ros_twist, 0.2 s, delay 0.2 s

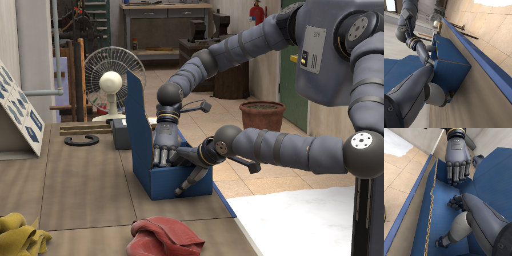R 489 -51 835, 2 2 -100, 34 94 3, 90, tips 13 -10 123, 21 94 125, 5 95 124, -12 95 121, -27 94 107. L 501 94 845, 56 -16 -81, 6 99 -15, 4, tips 17 -38 123, 21 -57 123, 4 -57 124, -12 -59 122, -28 -60 110. Base. Camera 817 1547 1372, -23 -94 -24, -97 24 0

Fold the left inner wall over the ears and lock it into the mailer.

right_twist: {linear: {x: 0.000, y: 0.000, z: 0.000}, angular: {x: 0.00, y: 0.00, z: 0.00}}
right_gripper: {position: 0.072}
right_thumb: {thumb_x: 0.006, thumb_y: 0.016, thumb_z: -0.001}
right_index: {index_x: 0.000, index_y: 0.000, index_z: 0.000}
right_middle: {middle_x: -0.006, middle_y: -0.004, middle_z: 0.004}
right_ring: {ring_x: 0.000, ring_y: 0.000, ring_z: 0.000}
right_little: {little_x: 0.000, little_y: 0.000, little_z: 0.000}
left_twist: {linear: {x: 0.000, y: 0.000, z: 0.000}, angular: {x: -0.27, y: -0.01, z: 0.00}}
left_gripper: {position: 0.000}
left_thumb: {thumb_x: 0.000, thumb_y: -0.014, thumb_z: -0.013}
left_index: {index_x: 0.000, index_y: 0.000, index_z: 0.000}
left_middle: {middle_x: 0.000, middle_y: 0.008, middle_z: -0.003}
left_ring: {ring_x: 0.000, ring_y: 0.000, ring_z: 0.000}
left_little: {little_x: 0.003, little_y: 0.008, little_z: -0.003}
cmd_vel: {linear: {x: 0.000, y: 0.000}, angular: {z: 0.00}}
